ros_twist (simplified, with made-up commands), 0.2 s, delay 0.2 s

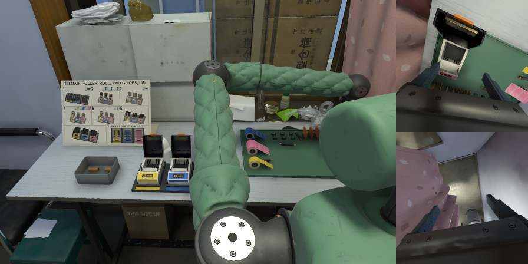R 755 -520 277, 0 0 -100, 0 -100 0, 110. L 657 -202 118, 0 1 -100, -15 99 1, 101. Base. Camera -219 263 726, 83 8 -56, 6 -100 -4

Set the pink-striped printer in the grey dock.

right_twist: {linear: {x: 0.000, y: 0.000, z: 0.000}, angular: {x: 0.00, y: 0.00, z: 0.00}}
right_gripper: {position: 0.110}
left_twist: {linear: {x: 0.009, y: -0.043, z: -0.033}, angular: {x: 0.00, y: 0.01, z: -0.18}}
left_gripper: {position: 0.101}
cmd_vel: {linear: {x: 0.000, y: 0.000}, angular: {z: 0.00}}
